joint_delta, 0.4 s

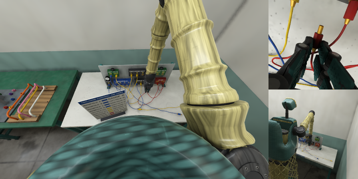R joints 122 0 -1 118 -2 0 9, 612 -227 113, 7 -1 -100, -13 -99 0, 14. Torso joints 829. Base. Head -10 55. Camera 121 -13 866, 56 -10 -82, -17 -99 0

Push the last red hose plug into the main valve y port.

R494498501462507468506486
